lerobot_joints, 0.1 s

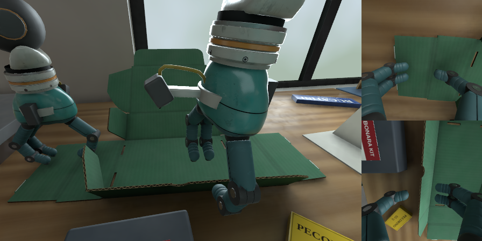R joints 118 46 -116 123 91 -45 90, 348 -67 73, 1 11 -99, 100 9 2, 47, tips 0 -33 130, 12 32 131, -12 32 130. L joints 85 54 -87 95 -95 70 -30, 482 186 15, 1 1 -100, 0 -100 -1, 46, tips 0 31 130, 12 -32 133, -12 -33 133. Torso joints 470. Base. Head -7 29. Camera 197 -11 246, 86 -11 -49, -13 -99 0
{"right_j1.pos": 117.6, "right_j2.pos": 46.4, "right_j3.pos": -115.7, "right_j4.pos": 123.1, "right_j5.pos": 90.5, "right_j6.pos": -44.9, "right_j7.pos": 90.0, "right_grip.pos": 38, "right_thumb_x.pos": 0.0, "right_thumb_y.pos": -32.7, "right_thumb_z.pos": 129.5, "right_index_x.pos": 11.5, "right_index_y.pos": 32.0, "right_index_z.pos": 130.7, "right_middle_x.pos": -11.5, "right_middle_y.pos": 31.6, "right_middle_z.pos": 130.2, "left_j1.pos": 85.3, "left_j2.pos": 54.5, "left_j3.pos": -87.2, "left_j4.pos": 95.1, "left_j5.pos": -95.3, "left_j6.pos": 70.2, "left_j7.pos": -30.2, "left_grip.pos": 37, "left_thumb_x.pos": 0.0, "left_thumb_y.pos": 31.0, "left_thumb_z.pos": 130.3, "left_index_x.pos": 11.5, "left_index_y.pos": -32.1, "left_index_z.pos": 132.7, "left_middle_x.pos": -11.5, "left_middle_y.pos": -32.7, "left_middle_z.pos": 132.6, "t1.pos": 470.1, "forward.pos": 0.0, "left.pos": 0.0, "turn_left.pos": 0.0, "pan.pos": -7.2, "tilt.pos": 29.4}

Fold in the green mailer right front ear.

{"right_j1.pos": 112.8, "right_j2.pos": 43.6, "right_j3.pos": -116.6, "right_j4.pos": 117.2, "right_j5.pos": 88.2, "right_j6.pos": -43.3, "right_j7.pos": 87.9, "right_grip.pos": 38, "right_thumb_x.pos": 0.0, "right_thumb_y.pos": -32.8, "right_thumb_z.pos": 129.4, "right_index_x.pos": 11.5, "right_index_y.pos": 32.1, "right_index_z.pos": 130.6, "right_middle_x.pos": -11.5, "right_middle_y.pos": 31.6, "right_middle_z.pos": 130.3, "left_j1.pos": 85.2, "left_j2.pos": 54.3, "left_j3.pos": -87.2, "left_j4.pos": 95.0, "left_j5.pos": -95.3, "left_j6.pos": 70.2, "left_j7.pos": -30.3, "left_grip.pos": 29, "left_thumb_x.pos": 0.0, "left_thumb_y.pos": 26.1, "left_thumb_z.pos": 128.1, "left_index_x.pos": 11.5, "left_index_y.pos": -27.1, "left_index_z.pos": 131.3, "left_middle_x.pos": -11.5, "left_middle_y.pos": -28.1, "left_middle_z.pos": 131.4, "t1.pos": 470.1, "forward.pos": 0.1, "left.pos": 0.0, "turn_left.pos": 0.0, "pan.pos": -7.2, "tilt.pos": 29.4}
